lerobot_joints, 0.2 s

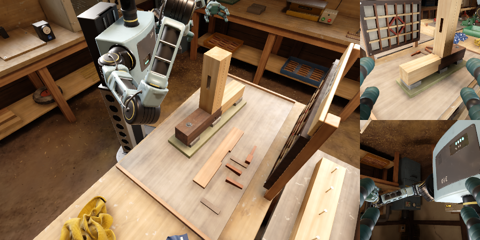R joints 85 45 -26 104 -38 108 66, 295 -139 477, -31 68 -67, -91 -42 0, 95, tips 19 -55 131, 19 55 131, -19 55 131, -19 -55 131. L joints 136 115 -115 101 -26 82 -156, 379 386 349, 40 -91 -13, -91 -41 3, 95, tips 19 56 131, 19 -55 131, -19 -55 131, -19 55 131. Torso joints 667. Base. Camera 520 -803 807, -19 64 -75, 96 29 0
{"right_j1.pos": 84.6, "right_j2.pos": 44.5, "right_j3.pos": -26.5, "right_j4.pos": 104.5, "right_j5.pos": -38.1, "right_j6.pos": 107.7, "right_j7.pos": 66.0, "right_grip.pos": 85, "right_thumb_x.pos": 18.6, "right_thumb_y.pos": -55.3, "right_thumb_z.pos": 131.3, "right_index_x.pos": 18.6, "right_index_y.pos": 55.4, "right_index_z.pos": 131.2, "right_middle_x.pos": -18.6, "right_middle_y.pos": 55.5, "right_middle_z.pos": 131.3, "right_ring_x.pos": -18.6, "right_ring_y.pos": -55.3, "right_ring_z.pos": 131.2, "left_j1.pos": 135.8, "left_j2.pos": 115.3, "left_j3.pos": -114.7, "left_j4.pos": 101.0, "left_j5.pos": -26.2, "left_j6.pos": 82.3, "left_j7.pos": -156.4, "left_grip.pos": 85, "left_thumb_x.pos": 18.6, "left_thumb_y.pos": 55.8, "left_thumb_z.pos": 130.7, "left_index_x.pos": 18.6, "left_index_y.pos": -55.4, "left_index_z.pos": 131.1, "left_middle_x.pos": -18.6, "left_middle_y.pos": -55.4, "left_middle_z.pos": 131.1, "left_ring_x.pos": -18.6, "left_ring_y.pos": 55.4, "left_ring_z.pos": 131.1, "t1.pos": 667.2, "forward.pos": 0.0, "left.pos": 0.0, "turn_left.pos": 0.0}

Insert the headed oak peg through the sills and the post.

{"right_j1.pos": 84.5, "right_j2.pos": 44.7, "right_j3.pos": -26.3, "right_j4.pos": 104.6, "right_j5.pos": -38.0, "right_j6.pos": 107.7, "right_j7.pos": 66.0, "right_grip.pos": 85, "right_thumb_x.pos": 18.5, "right_thumb_y.pos": -55.5, "right_thumb_z.pos": 131.3, "right_index_x.pos": 18.6, "right_index_y.pos": 55.7, "right_index_z.pos": 131.2, "right_middle_x.pos": -18.6, "right_middle_y.pos": 55.8, "right_middle_z.pos": 131.2, "right_ring_x.pos": -18.6, "right_ring_y.pos": -55.6, "right_ring_z.pos": 131.1, "left_j1.pos": 135.8, "left_j2.pos": 115.4, "left_j3.pos": -114.5, "left_j4.pos": 101.2, "left_j5.pos": -26.3, "left_j6.pos": 82.3, "left_j7.pos": -156.3, "left_grip.pos": 86, "left_thumb_x.pos": 18.6, "left_thumb_y.pos": 56.0, "left_thumb_z.pos": 130.6, "left_index_x.pos": 18.6, "left_index_y.pos": -55.8, "left_index_z.pos": 131.0, "left_middle_x.pos": -18.6, "left_middle_y.pos": -56.0, "left_middle_z.pos": 131.0, "left_ring_x.pos": -18.6, "left_ring_y.pos": 55.7, "left_ring_z.pos": 131.0, "t1.pos": 667.2, "forward.pos": -1.9, "left.pos": -7.4, "turn_left.pos": 3.6}
